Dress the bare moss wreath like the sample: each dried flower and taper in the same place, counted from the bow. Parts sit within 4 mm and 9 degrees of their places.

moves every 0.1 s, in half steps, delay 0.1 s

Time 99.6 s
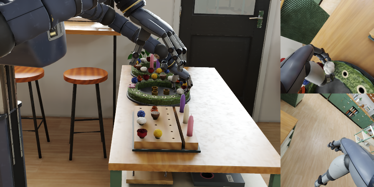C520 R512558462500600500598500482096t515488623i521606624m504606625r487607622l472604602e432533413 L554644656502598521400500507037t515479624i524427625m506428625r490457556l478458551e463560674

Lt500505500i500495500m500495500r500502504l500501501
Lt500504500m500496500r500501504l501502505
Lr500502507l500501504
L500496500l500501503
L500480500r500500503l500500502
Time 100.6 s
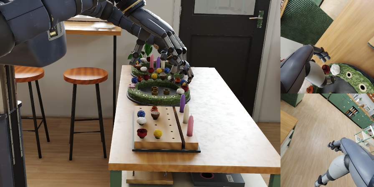C520 R512558463500600500598500482096t515488623i521606624m504606625r487607622l472604602e432533413 L552630652502598520400500508047t515484624i524422625m506422625r490460565l478460558e460554677

L452446401502516501500
L449460390499520502500l501501501
L445474386499524502500
L444482383500524500500
L442492382499524502500
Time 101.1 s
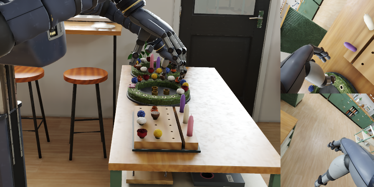C520 R512558462500600500598500482096t515488623i521606624m504606625r487607622l472604602e432533413 L539618624506598521404500526047t515484624i524422625m506422625r490460567l479461560e459550678

L444502383499524502500e532534477
L445516386500522500500e540542468
L449528390500520500500
L456546406499516502500
L464560427499512502500
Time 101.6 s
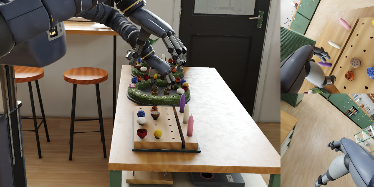C520 R512558462500600500598500482096t515488623i521606624m504606625r487607622l472604602e432533413 L525622593510598519411500545047t515484624i524422625m506422625r490460567l479461560e468561671

L477558453
L487548478500502500500
L495528492
hold
hold
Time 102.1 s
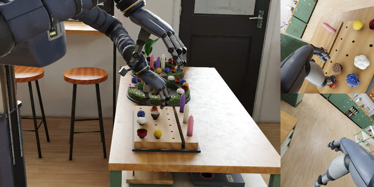C520 R512558463500600500598500482096t515488623i521606624m504606625r487607622l472604602e432533413 L521633584510598519413500549047t515484624i524422625m506422625r490460567l479461560e471572664

hold
L500516500
L499534502
L499544502
L500542500t500496500i500504500m500504500
L500532500t500495500i500505500m500505500
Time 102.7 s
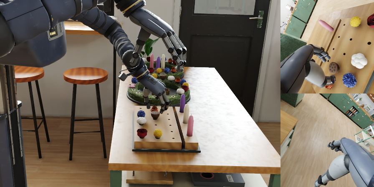C520 R512558462500600500598500482096t515488623i521606624m504606625r487607622l472604602e432533413 L520639584510598518413500549047t515484624i524422625m506422625r490460567l479461560e470575663

L500520500t500495500i500505500m500505500
L500510500t500496500i500505500m500505500
Lt500496500i500505500m500505500
Lt500496500i500505500m500505500
Lt500495500i500505500m500505500
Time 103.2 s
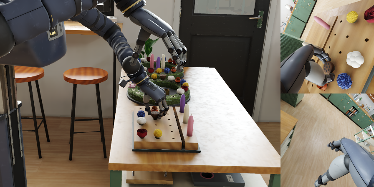C520 R512558462500600500598500482096t515488623i521606624m504606625r487607622l472604602e432533413 L521645584510598518413500549033t515478625i524430625m506430625r490460567l479461560e469577662

Lt500501500i500503500m501500500
Lt500495499m500502499r500500499l500500499
L500498500t501490498i499503499m500503499r500500497l500500498
L500484500t501491498m500503499l501500497
L500466500t501494499i499502499r500500497
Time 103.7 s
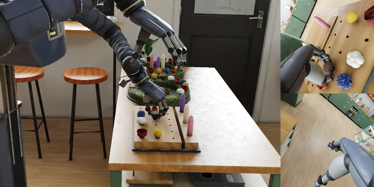C520 R512558462500600500598500482096t515488623i521606624m504606625r487607622l472604602e432533413 L520644584510598518413500549030t515477625i524432626m506431625r490460565l479461559e469577662

L499452502r500500497l501500497e507474511
L502444508i500503499
L510434527t500494499r499500497
L519428546500498500500l500499499
L529432576
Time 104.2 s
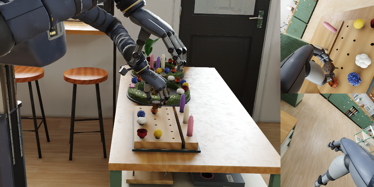C520 R512558462500600500598500482096t515488623i521606624m504606625r487607622l472604602e432533413 L522629588510598518413500549030t515476624i524432625m506431625r490460561l479461555e469566668

L536440596500496500500r500499499l500499499
L542454609500494500500
L545470615500494500500
L548484619500494500500r500499499l500499499
L548494619500492500500t500493499
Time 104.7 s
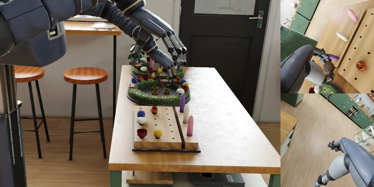C520 R512558463500600500598500482096t515488623i521606624m504606625r487607622l472604602e432533413 L531617612509598519411500545030t515476624i524432625m506431625r490459559l479460554e459551678

L546510618500494500500t500492498i499504499m500504498r500499498l500499499
L543526612500494500500l500500499
L536542596r500499498l500500499
L528554575500498500500
L517556545500498500500l500499499
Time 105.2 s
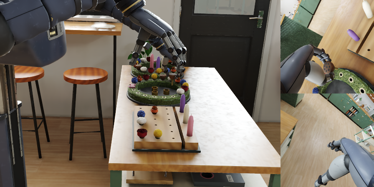C520 R512558463500600500598500482096t515488623i521606624m504606625r487607622l472604602e432533413 L543621642508598519408500540029t515476624i524432625m506432625r490458557l478459552e453544681

L510548522
L502528508
L499508502
hold
hold
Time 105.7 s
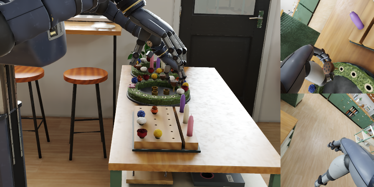C520 R512558462500600500598500482096t515488623i521606624m504606625r487607622l472604602e432533413 L545631649508598519408500539029t515476624i524432625m506432625r490457556l478458551e455548680

hold
hold
L498512499
L497526498
L498532499
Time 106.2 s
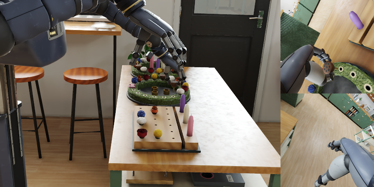C520 R512558462500600500598500482096t515488623i521606624m504606625r487607622l472604602e432533413 L545633649508598519408500539029t515476624i524432625m506432625r490457556l478458551e455548680

L500530500
L500532500
L500534500t501494499i500503500m500503500
L499526502t500498500i500501500m500501500
L500516500t500501500i500499500m500499500
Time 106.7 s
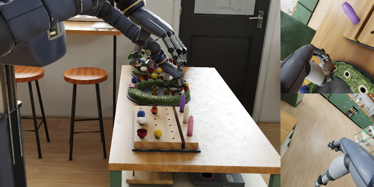C520 R512558462500600500598500482096t515488623i521606624m504606625r487607622l472604602e432533413 L545642649508598519408500539030t515476624i524432625m506431625r490457556l478458551e457553679

L500508500t500502500i500498500m500498500e505498499
Lt500503500i500497500m500497500
Lt500504500i500496500m500496500
Lt500506500i500493500m500494500r500501502l501502502
Li500494500m500495500r500502507l500501503
